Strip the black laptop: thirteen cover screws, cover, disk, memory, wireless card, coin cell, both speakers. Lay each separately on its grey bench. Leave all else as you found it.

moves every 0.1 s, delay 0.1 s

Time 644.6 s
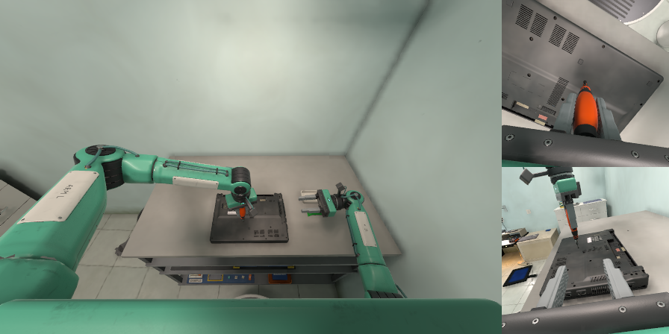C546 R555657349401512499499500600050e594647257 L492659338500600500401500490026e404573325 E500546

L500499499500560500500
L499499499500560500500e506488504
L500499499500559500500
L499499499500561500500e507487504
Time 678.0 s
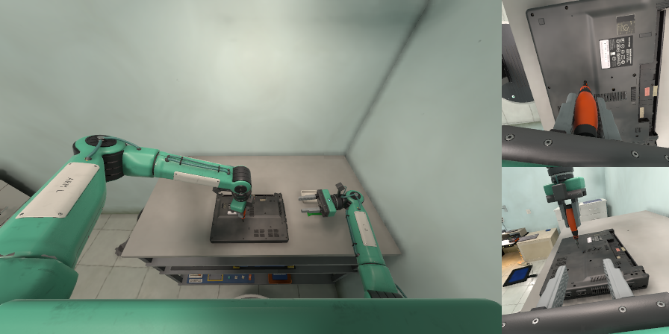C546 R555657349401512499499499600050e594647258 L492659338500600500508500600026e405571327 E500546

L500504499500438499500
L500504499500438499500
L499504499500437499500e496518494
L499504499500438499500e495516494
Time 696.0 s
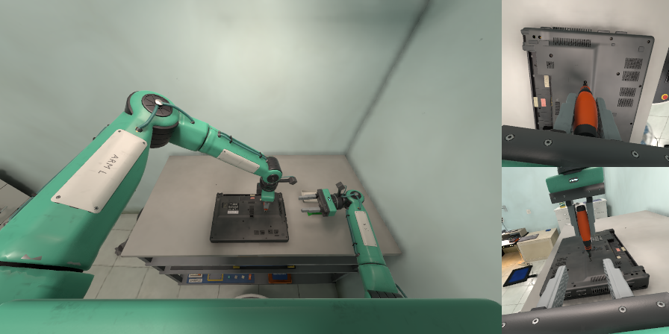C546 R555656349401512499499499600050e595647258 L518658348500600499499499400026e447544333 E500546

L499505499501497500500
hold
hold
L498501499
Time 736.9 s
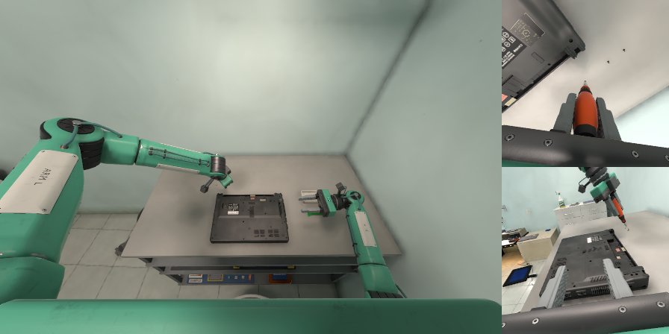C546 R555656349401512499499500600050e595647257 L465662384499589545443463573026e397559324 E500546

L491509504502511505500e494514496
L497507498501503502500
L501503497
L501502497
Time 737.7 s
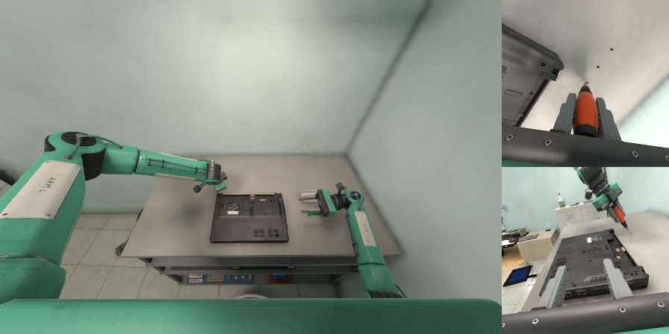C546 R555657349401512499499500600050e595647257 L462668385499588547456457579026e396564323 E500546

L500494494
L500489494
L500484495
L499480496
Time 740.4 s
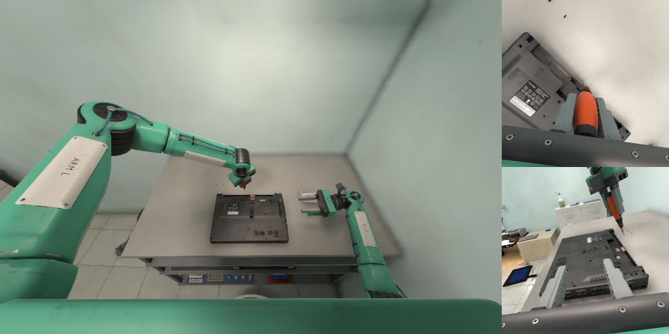C546 R554657349401512499499500600050e594647257 L496655373502597524589488543026e423551332 E500546

L538497489494552508500e533507504
L539497489494552508500e535511503
L540498488493551508500e537514502
L540499489493548507500e540518500
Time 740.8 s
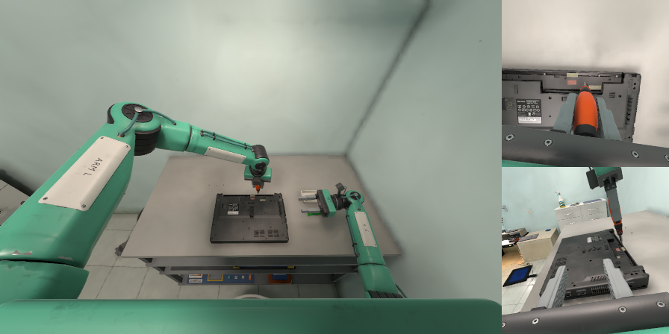C546 R555657349401512499499500600050e595647257 L513654369503599511595501468026e438553333 E500546

L538502489494541505500e539519498
L530503491495529502500
L520503493496517500500
L508502496498508500500
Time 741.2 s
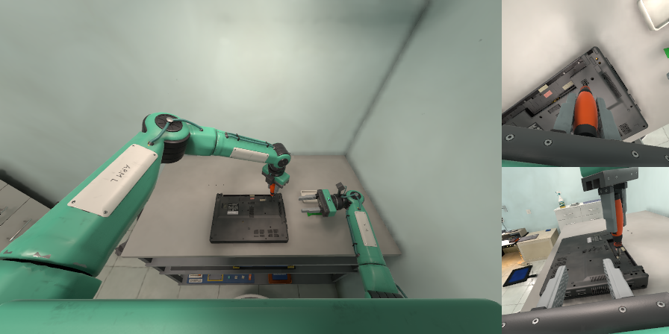C546 R554657349401512499499499600050e594647257 L528655365500600501566501425026e450560333 E500546

L501500498
hold
hold
L499502500
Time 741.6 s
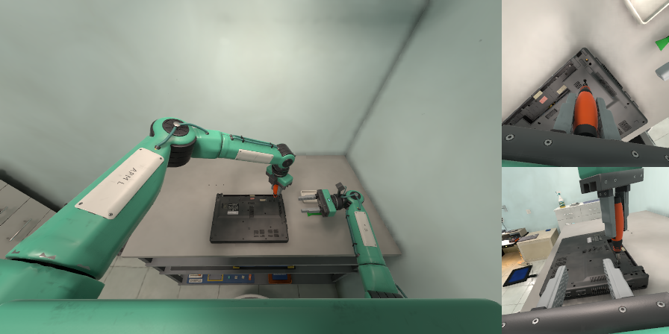C546 R554657349401512499499500600050e594647257 L530656365500600500562500422026e452560332 E500546

L499505500
L499505499
L499503498
L499503498
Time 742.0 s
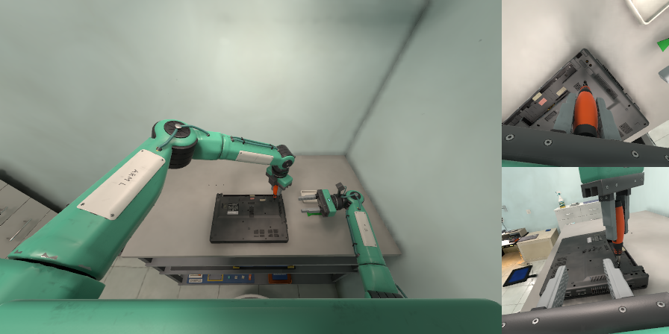C546 R554657349401512499499500600050e594647257 L530658365500600500562500422026e452562332 E500546

L499504499500496500500
L499504499500475500500e504503499
L498504499500453500500e503500499
L498504499500441500500e503499499
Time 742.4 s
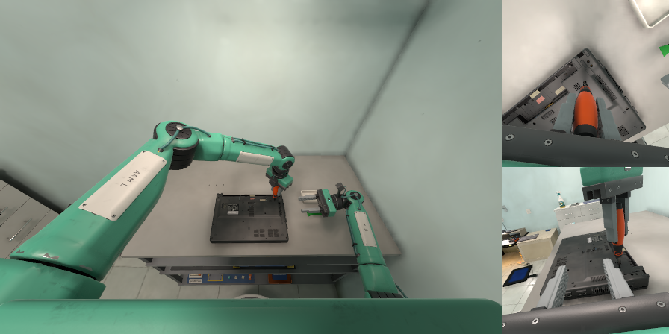C546 R555657349401512499499499600050e594647258 L530658365500600500580500439026e453562333 E500546

L498504499500439500500e503499499
L498504499500439500500e504499499
L499504499500439500500e505500499
L499504498500439500500e505499499
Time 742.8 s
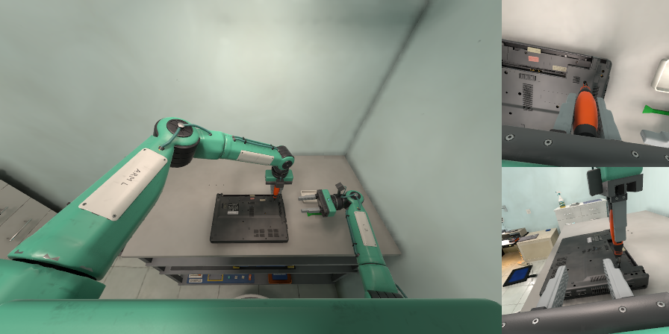C546 R554657349401512499499499600050e594647258 L530659365500600500597500523026e454560333 E500546

L499504498500439500500e505499499
L499504498500439499500e505500500
L499504498500439499500e501505500
L499504498500439499500e497509500
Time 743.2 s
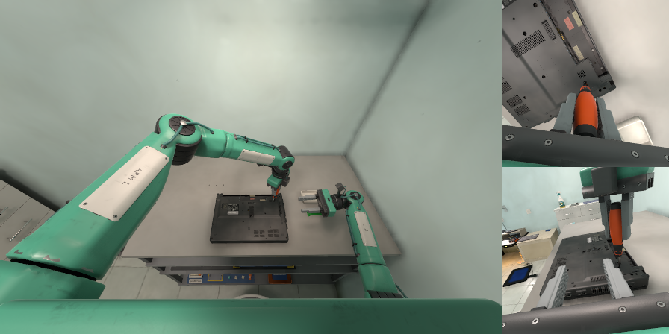C546 R554656349401512499499499600050e594647258 L530658365499600500543500590026e455557333 E500546

L499504498499439499500e501507500
L499504499499439499500e502501499
L499504498500439499500e504501500
L499504498500439499500e498507500
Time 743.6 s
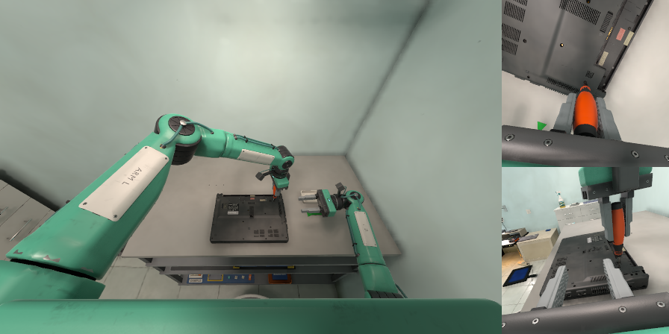C546 R555656349401512499499499600050e595647258 L530658365499600500456500590026e455557332 E500546

L499504498500438499500e497508500
L499504499500438499500e501506500
L500504499500440499500e503500499
L500504499500439499500e501507500
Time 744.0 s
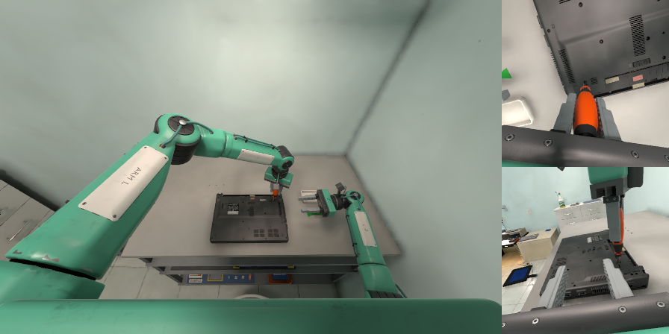C546 R554656349401512499499499600050e595647258 L530658365500600500402500521026e455557332 E500546

L499504499500439499500
L499504499500438499500
L499504499500439499500e504502500
L499504499500439500500e502502499
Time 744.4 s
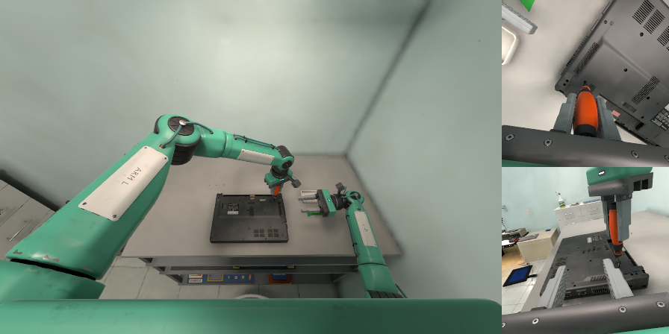C546 R555657349401512499499499600050e594647258 L530658365500600499422499437026e455558332 E500546

L499504499500439500500e500509500
L499504499501439500500e501508500
L498504499501443500500e501502499
L498504499500464499500e503501500
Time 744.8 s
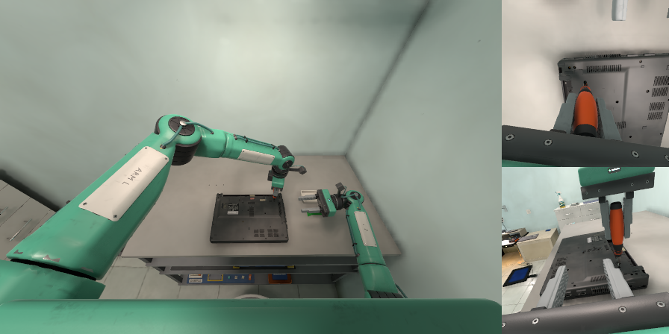C546 R554657349401512499499499600050e594647258 L530659365499600500500500400026e455558332 E500546

L498504499500486500500
hold
L499504499500499500500
hold
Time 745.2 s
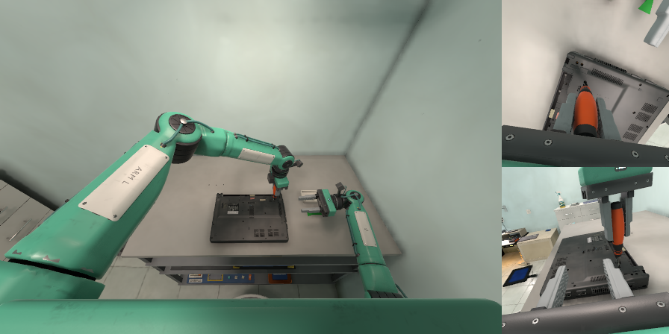C546 R554656349401512499499500600050e594647258 L530658365499600500521500402026e455557332 E500546

hold
L499501499
L499498499501504500500
L499497499500524500500
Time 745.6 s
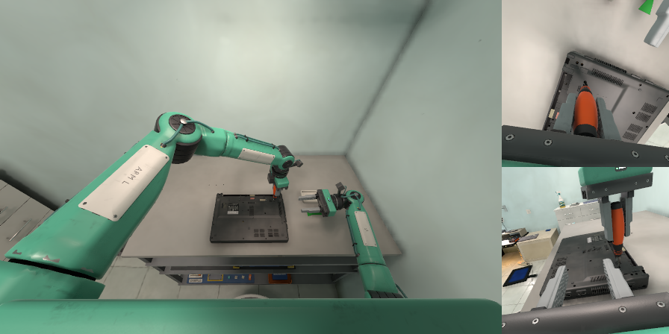C546 R554657349401512499499500600050e594647257 L530658365499600500519500402026e455557332 E500546

L499497499500547499500e498506501
L498498498500557499500
L499498498500560500500
L499499499500560500500e500509500
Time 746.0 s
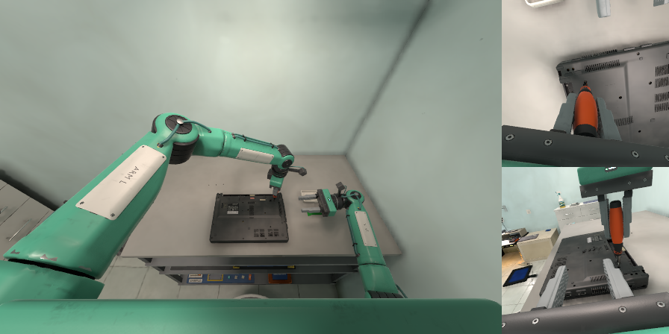C546 R554656349401512499499499600050e594647257 L530657365500600500444500417026e453559332 E500546

L499499499500559500500
L499499499500560500500e498505499
L498500499500561500500
L499499499500560500500e499504499
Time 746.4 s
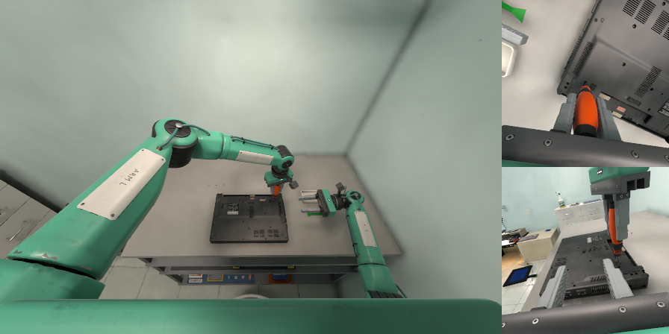C546 R554657349401512499499499600050e594647257 L530658365500600500400500492026e452562332 E500546

L499499499500559500500
L499498499500560500500e499505499
L499499499500560500500
L499499499500560500500e500504499
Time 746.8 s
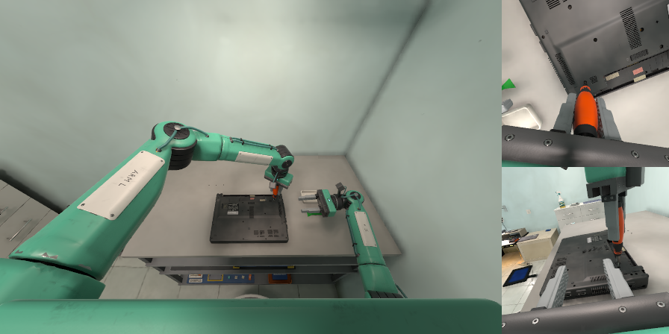C546 R554657349401512499499499600050e594647257 L530658365500600499431500572026e451564332 E500546

L499499499501560500500
L499498499501560500500e500504500
L499499499500560500500
L499499499500561500500e500503499
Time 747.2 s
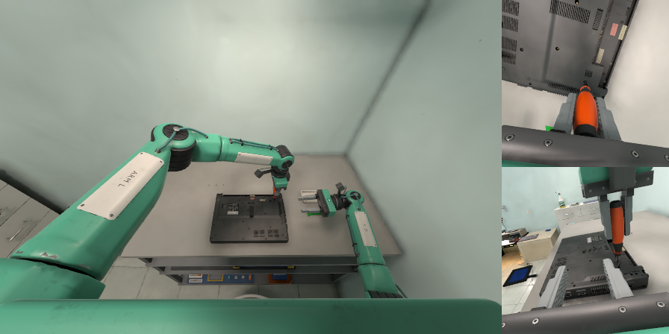C546 R554656349401512499499500600050e594647257 L530657365500600500513500599026e450565332 E500546

L499499499500560500500
L499499499500560500500e503503500
L499500499500560500500
L500498499500560500500e500503499
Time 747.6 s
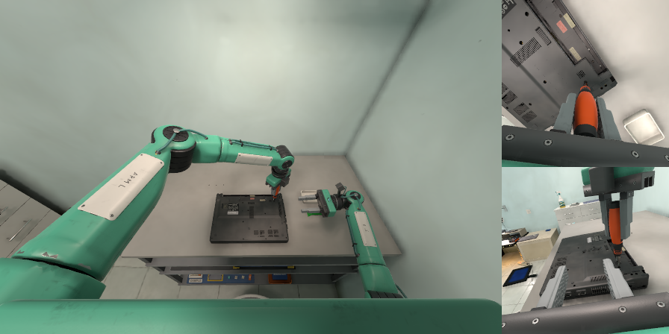C546 R554656349401512499499500600050e594647257 L530657365500600500586501551026e450565332 E500546

L499499498500560500500
L499499499500561500500e501503499
L499499499500560499500
L499498499500560499500e500502500
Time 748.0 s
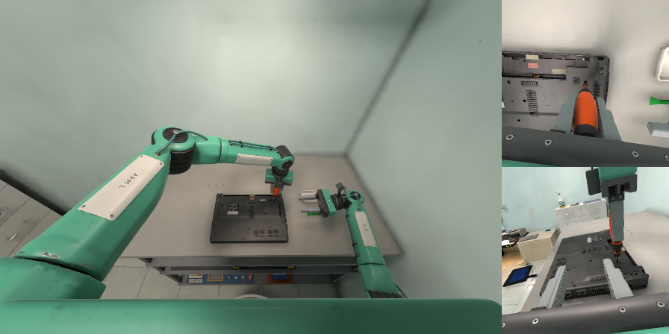C546 R554657349401512499499499600050e594647257 L530658365500600500594500465026e450567332 E500546

L499500499500556500500
L499502499501535500500
L499505499500509500500
L498504499500477500500e503502499
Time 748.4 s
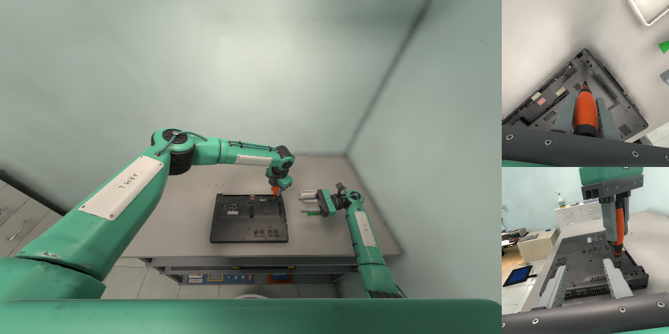C546 R554657349401512499499499600050e594647257 L530658365500600500564500424026e450568332 E500546

L498504499500453500500e505501500
L499504499500441500500e502502499
L499504499500439500500e502503499
L499504499500439500500e503503499
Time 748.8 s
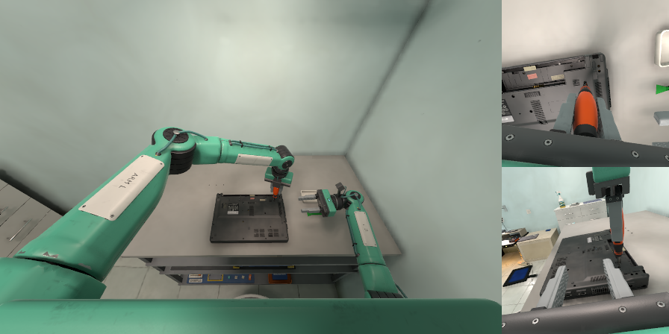C546 R554657349401512499499499600050e594647258 L530658365500600500600500490026e450567332 E500546

L499504498500439500500e502502499
L499504498500439499500e502502500
L499504498500438499500e502502500
L499504499500438499500e503503500
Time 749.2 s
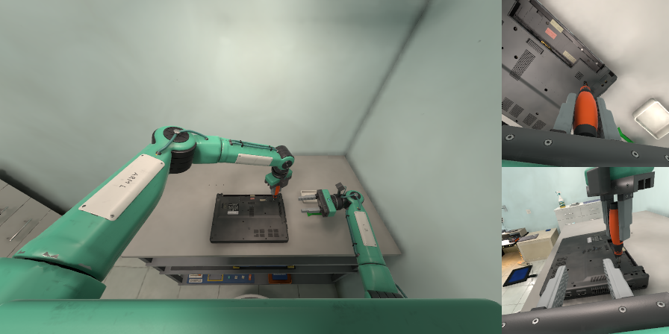C546 R555657349401512499499499600050e594647258 L530658365500600500570500571026e451566332 E500546

L499504498500438500500e502502499
L499504498500439500500e502502499
L499504499500439499500e503502500
L499504499500438499500e503503500
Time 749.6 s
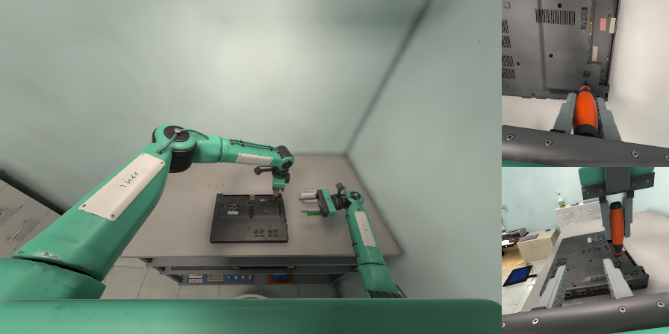C546 R555657349401512499499499600050e594647258 L530658365500600500488500599026e451565333 E500546

L500504499500438499500e504502500
L500504498500439499500e503501500
L500504499500439499500e503502500
L500504499500438499500e501500499
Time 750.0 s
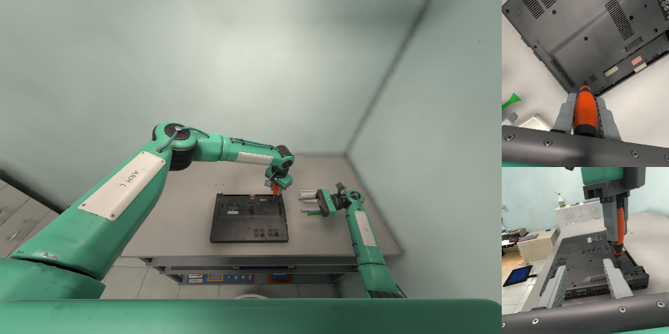C546 R555656349401512499499499600050e594647258 L530658365500600500415500553026e452563333 E500546

L500504499500437499500e504501500
L500504499501438499500e503501500
L499504499501439499500e502500500
L499504499501439499500e503500500
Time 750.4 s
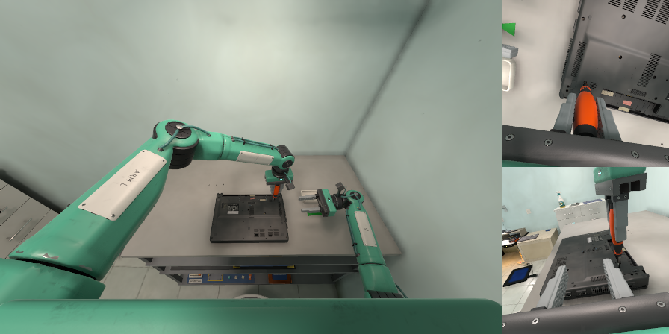C546 R555657349401512499499499600050e594647258 L530658365500600500406500467026e453562333 E500546

L499504499500438499500e503502500
L499504499500438500500e503500499
L499504499500438500500e504499499
L499504499501438500500e504498499
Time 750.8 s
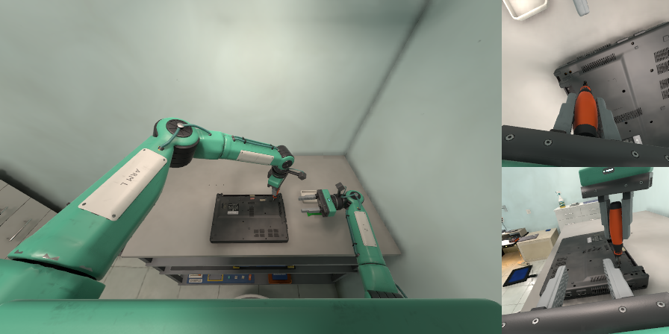C546 R554657349401512499499499600050e594647258 L530658365500600499467499406026e454560333 E500546

L499504499501442500500e504499499
L499504499500464500500e503502499
L499504499500485500500e502503499
Le502502499
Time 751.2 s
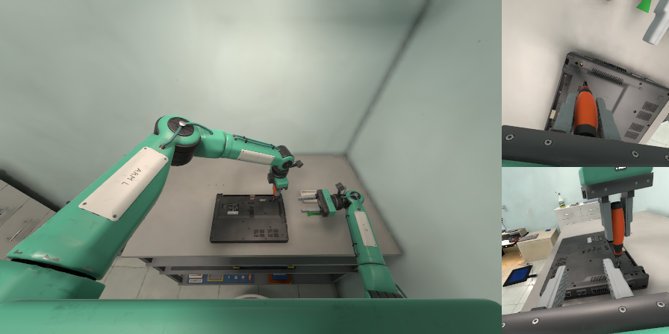C546 R554657349401512499499499600050e594647258 L530658365500600500521500402026e454559332 E500546

hold
hold
hold
hold
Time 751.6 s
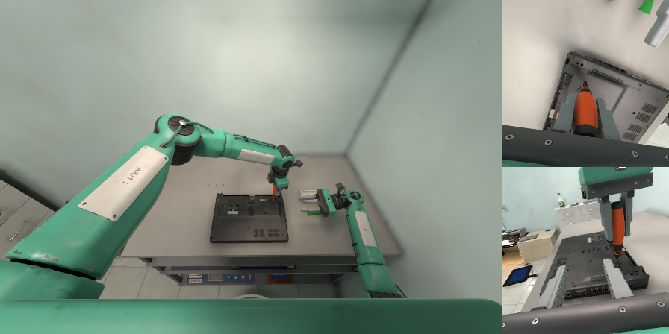C546 R554657349401512499499499600050e594647258 L530658365500600500521500402026e455558332 E500546

hold
hold
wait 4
L499501499
L499498499500503500500
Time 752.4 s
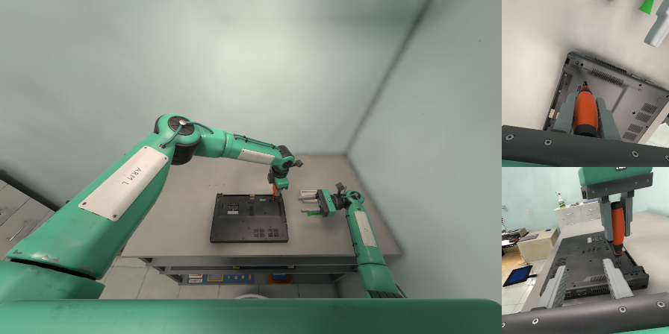C546 R554657349401512499499499600050e594647258 L530658365499600500521500402026e455558332 E500546

L499497499500524499500
L499497499500547499500e496505500
L498498498500557500500
L499499498501560500500e499507500
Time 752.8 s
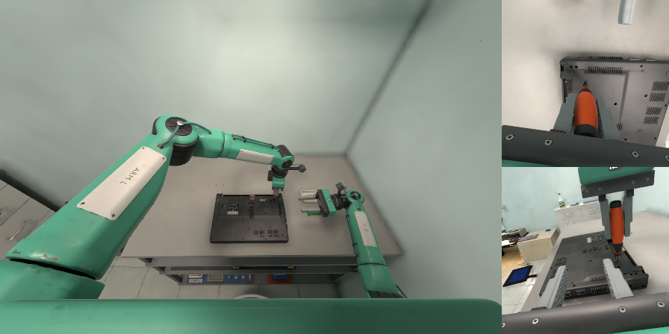C546 R554657349401512499499499600050e594647257 L530658365500600500464500407026e453560332 E500546

L499500498500560500500
L499498499500560500500e500506500
L499499499500559500500
L499499499500560500500e499506499
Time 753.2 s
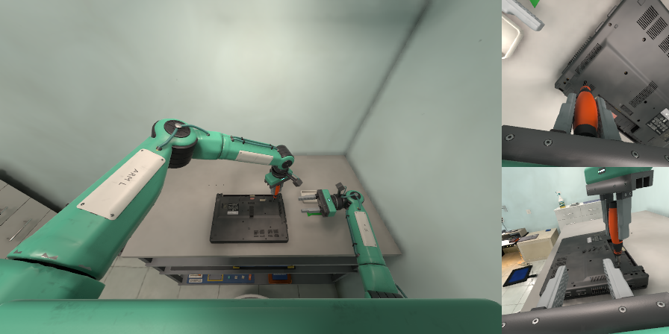C546 R554657349401512499499500600050e594647257 L530658365500600500405500469026e452562332 E500546

L499499499500561500500
L499499499500560500500e499504499
L499499499500560500500
L499498499500560500500e502505500
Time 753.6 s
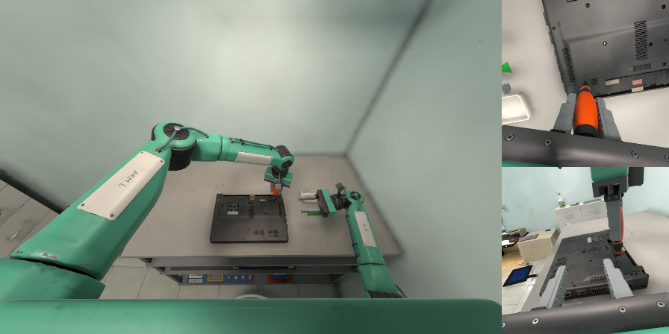C546 R554657349401512499499500600050e594647257 L530658365500600499416500555026e451564332 E500546

L499499499500561500500
L499499499501560500500e502505500
L499499499500560500500e501503499
L499499499500560500500
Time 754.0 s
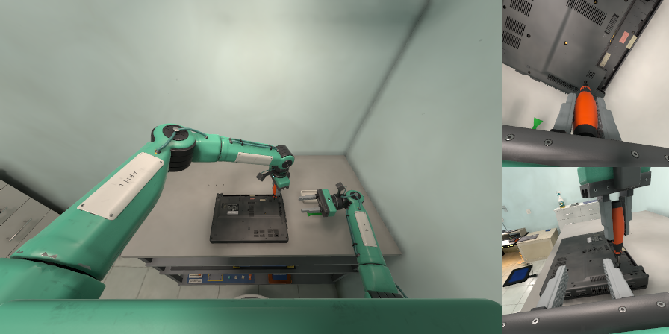C546 R554657349401512499499499600050e594647257 L530658365500600500491500600026e451565332 E500546

L499499499500560500500e500503499
L499499499500560500500
L499498499500560500500e502504500
L499499499500560499500e501502500
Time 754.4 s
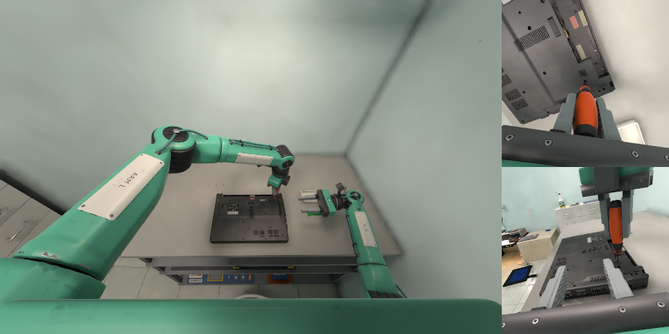C546 R554657349401512499499500600050e594647257 L530658365499600499572501569026e450566332 E500546

L499499499500560499500
L499499499500560500500
L499499499501559500500e502504500
L499498499501559500500
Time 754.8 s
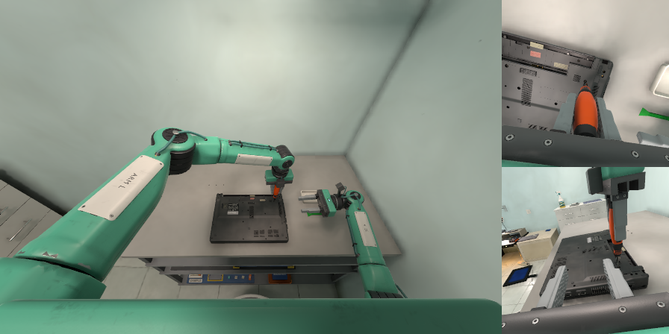C546 R554657349401512499499500600050e594647257 L530658365500600500599500487026e450567332 E500546

L499499499500560500500e500501499
L499500499500556500500
L499502499500536500500
L499505498500509500500
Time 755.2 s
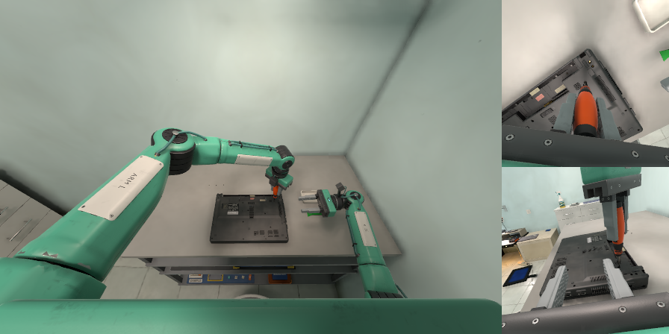C546 R554657349401512499499499600050e594647257 L530658365500600500564500423026e450568332 E500546

L499504499500477499500e504503500
L499504499500452499500e504502500
L499504499500441500500e503503499
L499504499500439500500e502503499
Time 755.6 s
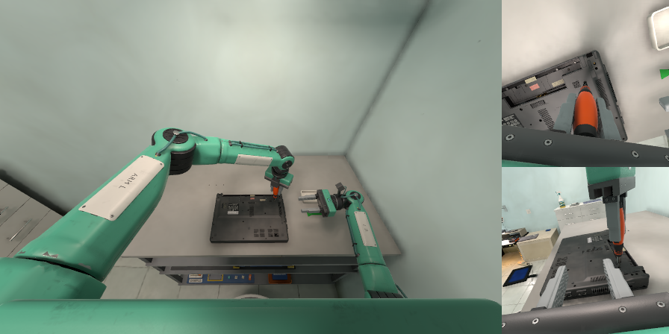C546 R555657349401512499499499600050e594647258 L530658365499600500595501468026e450567332 E500546

L498504499500438499500e501503500
L499504498500438499500e503502500
L499504498500439500500e503503499
L499504498500438500500e502503499
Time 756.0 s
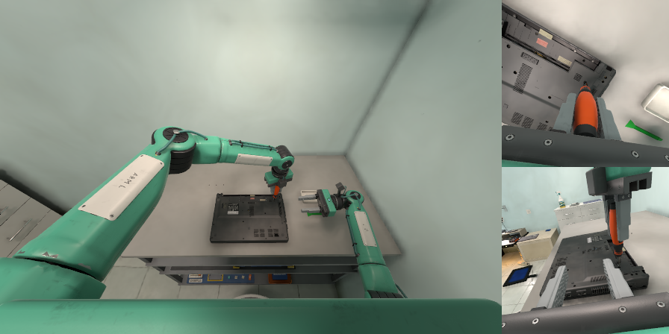C546 R555657349401512499499499600050e594647258 L530658365499600500584500554026e451566332 E500546

L499504498500438499500e502504500
L499504499500438499500e503503500
L499504499499438499500e501501499
L499504499500439499500e503502500
